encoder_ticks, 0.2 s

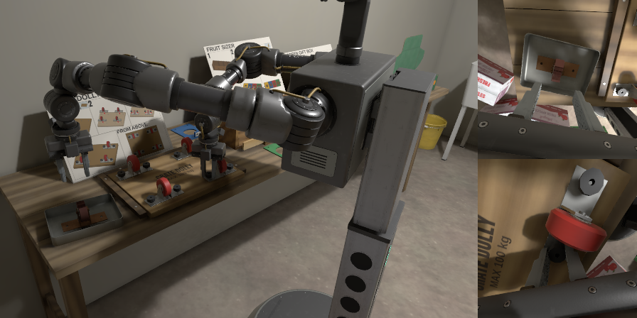R joints 90 -8 -110 85 -70 2 75, 459 45 42, -1 0 -100, -95 -32 0, 25. L joints 106 31 -127 52 -75 28 -97, 642 440 174, 0 0 -100, -47 -88 0, 52. Torso joints 750. Base. Camera -216 1004 751, 44 -76 -48, -85 -52 4
3074,1952,795,3019,1254,2072,2904,25,3250,2400,605,2642,1192,2365,942,52,750,0,0,2048

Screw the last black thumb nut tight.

3059,1957,811,3015,1238,2055,3276,19,3247,2401,606,2643,1195,2362,944,52,753,0,0,2048
